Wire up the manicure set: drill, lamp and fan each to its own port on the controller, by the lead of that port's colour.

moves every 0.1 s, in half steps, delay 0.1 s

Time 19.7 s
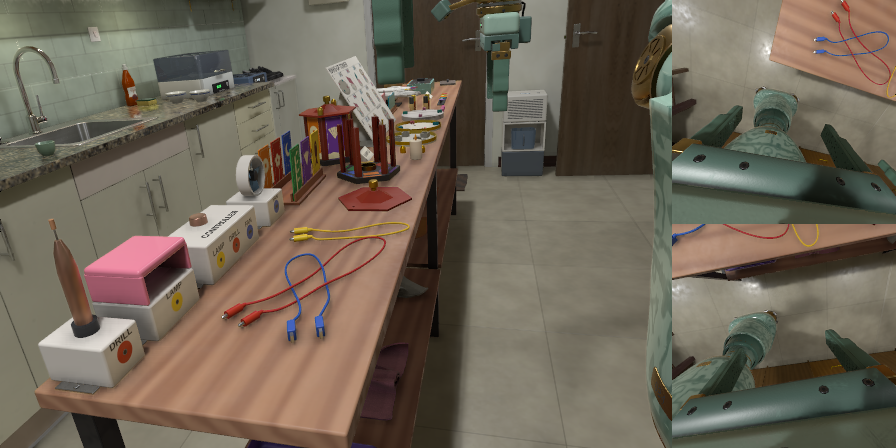C522 R558536453500600500519500598110e629465457 L511513369501600500520500598110e521474299

hold
R502494500 L502492498
R502478498e504484502 L504478498e512476499
R504460498e506464500 L504462498500500502500e520456500
R504448498500500502500e504450496 L506448500e524446502
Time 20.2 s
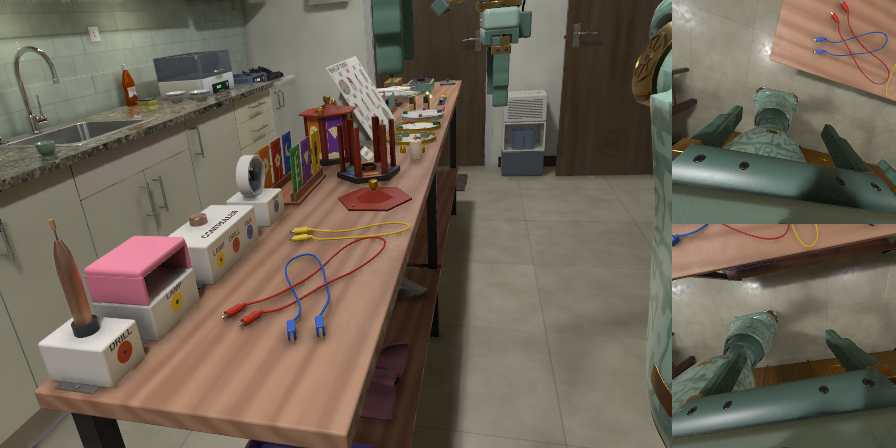C522 R558533452500600500519500598110e629465457 L511510369501600500520500598110e522472299

R504448500e502450496 L504446500e522448504
R500452500e498450498 L500452500e518452503
R498458500e496452500 L496458500e514454501
R498464500e494454504 L496466500e510460503
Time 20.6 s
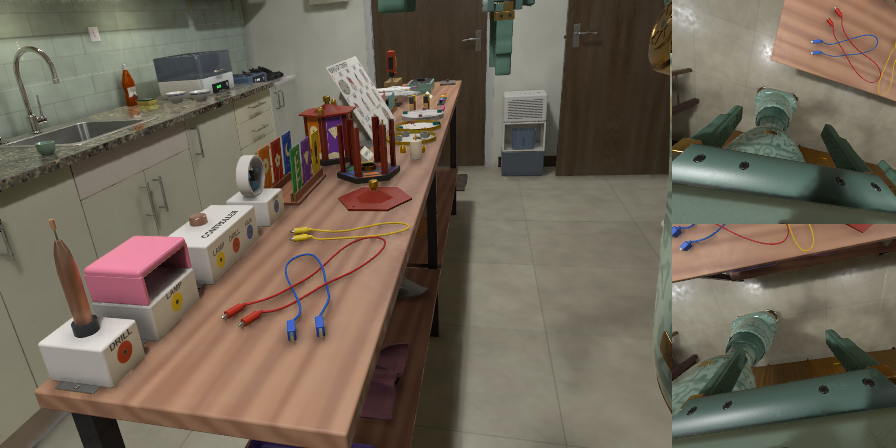C522 R558522452500600499519501598110e630454456 L512499369500600500520500598110e526461300

R498476500e491462509 L498476500500500498500e504468500
R498490500500500500500e493480508 L498490500
Re496498502
L498502500
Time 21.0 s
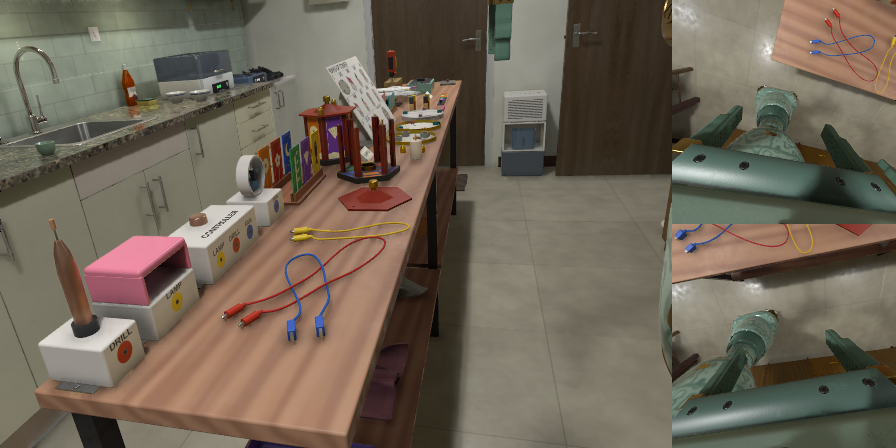C522 R558518452500600499519501598110e628446457 L511495369501600500520500598110e528454300

hold
hold
B501499503
B504497513
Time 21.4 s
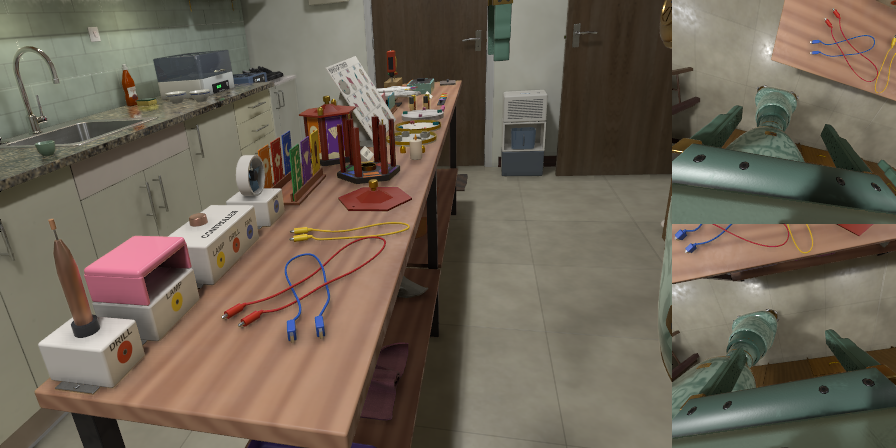C522 R558518452500600499519501598110e628447457 L511495369501600500520500598110e527454300

B510494530
B516491547
L496500500 B521489560
B524487567
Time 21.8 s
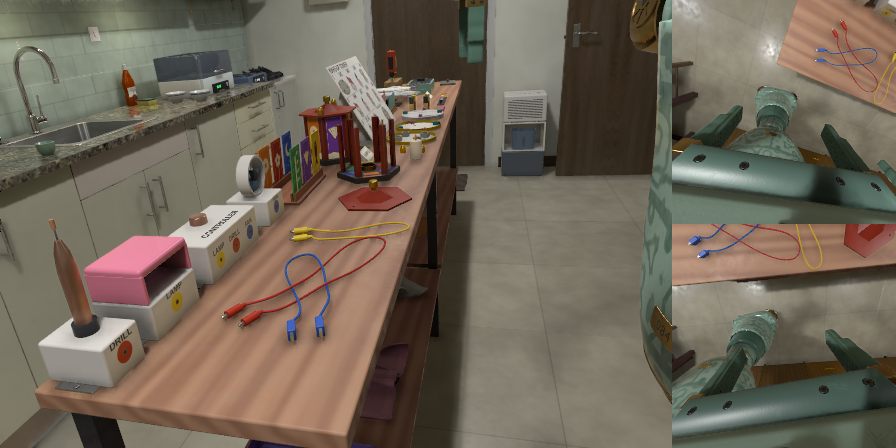C522 R544518450500600499509501600110e617447461 L505495362501600500510500600110e528454297

B524487568
B522488564
B519490554
B514492541
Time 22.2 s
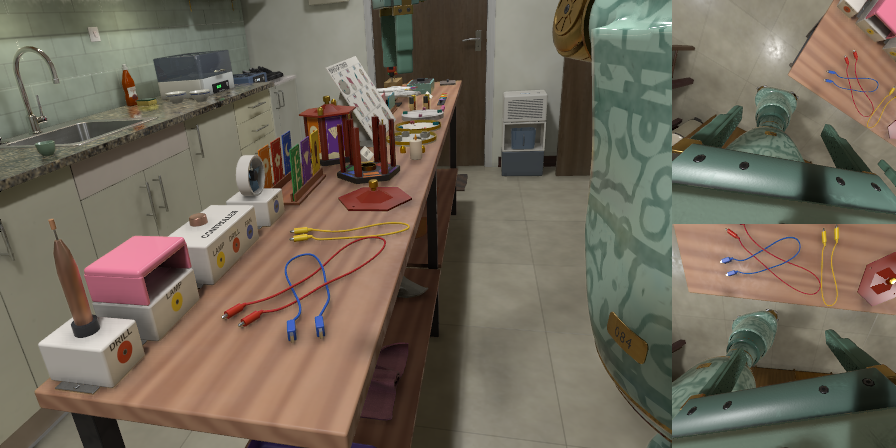C522 R516518442500600499490501599110e586447466 L495495349501600500491500600110e531454288

B508495523
hold
hold
hold
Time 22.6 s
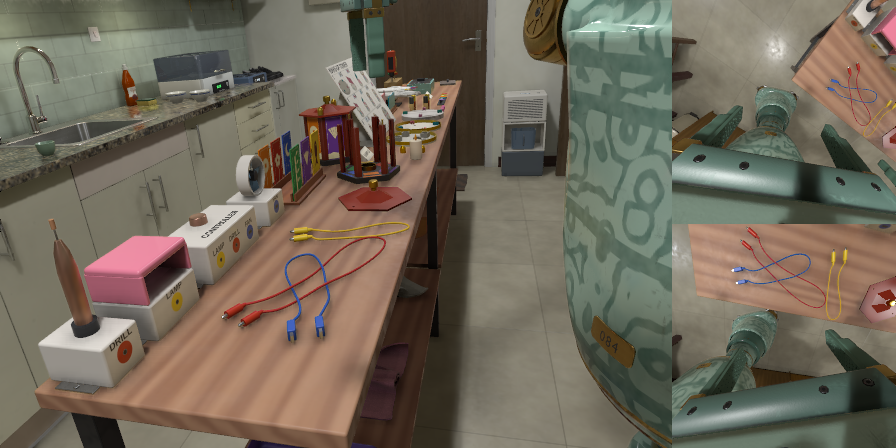C522 R508518438500600499484501599110e573447467 L493495344501600500485500599110e532454285

hold
hold
hold
hold
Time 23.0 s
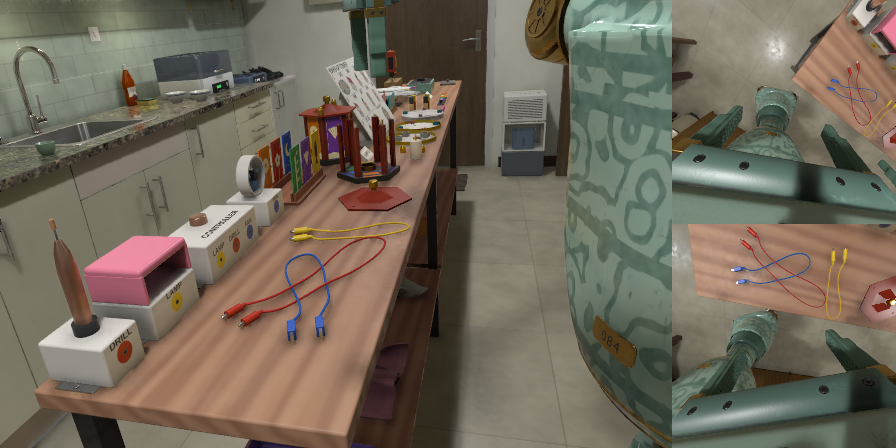C522 R508518438500600499484501599110e574447467 L493495344501600500485500599110e532454285

hold
R498500502
R494504506498498502500
R487508511496494504500
